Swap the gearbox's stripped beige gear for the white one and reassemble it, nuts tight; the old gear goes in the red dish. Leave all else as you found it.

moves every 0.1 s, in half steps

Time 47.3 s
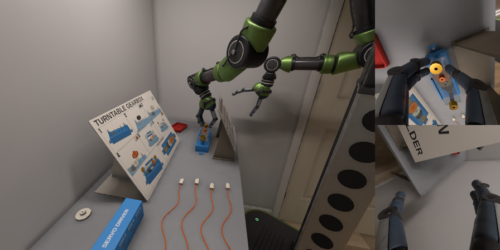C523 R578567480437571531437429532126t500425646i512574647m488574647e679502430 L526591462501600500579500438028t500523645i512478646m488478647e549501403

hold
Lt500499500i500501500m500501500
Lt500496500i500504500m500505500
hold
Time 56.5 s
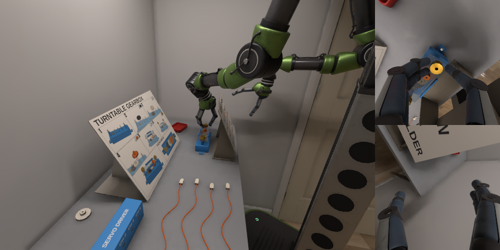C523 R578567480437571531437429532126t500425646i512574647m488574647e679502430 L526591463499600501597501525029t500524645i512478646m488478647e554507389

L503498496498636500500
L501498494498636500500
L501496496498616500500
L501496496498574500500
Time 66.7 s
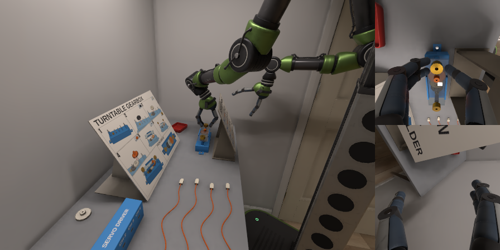C523 R578567480437571531437429532126t500425646i512574647m488574647e679502430 L526591462499600501593501463028t500523645i512478647m488478647e551504397

L501498496496586499500
L501498496496544499500
hold
hold
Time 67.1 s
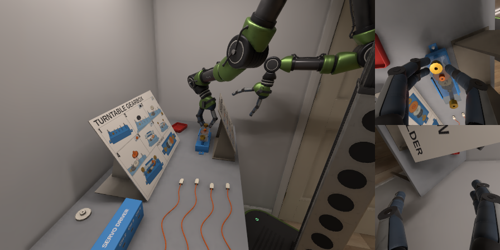C523 R578567480437571531437429532126t500425646i512574647m488574647e679502430 L526591462500600500579500438028t500523645i512478647m488478647e549502403

hold
Lt500496500i500505500m500505500
hold
Lt500496500i500505500m500505500
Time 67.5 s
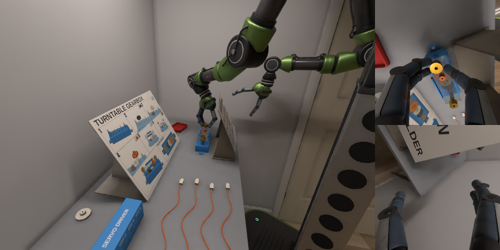C523 R578567480437571531437429532126t500425646i512574647m488574647e679502430 L526591462500600500579500438023t500521645i512481647m488481647e549501403

Lt500496500i500506500m500505500
Lt500496500i500501500m500505500
Lt500496501
Lt500498499i500504498m500502499
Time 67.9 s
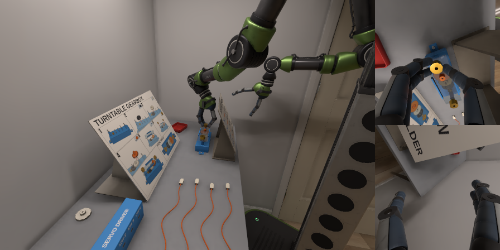C523 R578567480437571531437429532126t500425646i512574647m488574647e679502430 L526591462500600500579500438017t500517646i512482647m488484647e549501403

Lt500494497i500509497m500505497
L502500498500490500500t500492496i500510497m500507497
L502500498502452500500m500508497
L502498500502408502500
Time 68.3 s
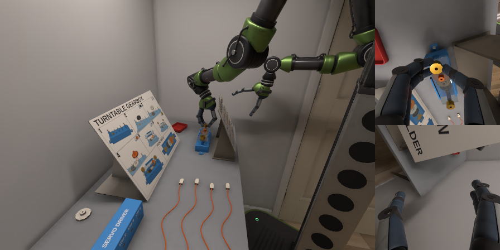C523 R578567480437571531437429532126t500425646i512574647m488574647e679502430 L526591462500600500587500450015t500517645i512484647m488484646e549502402

L502498500502378500500
L500498500500366500500t500491496m500509497
L501498496500362498500t500489496m500512496
L500498498500362498500t500489496i500506498m500513496
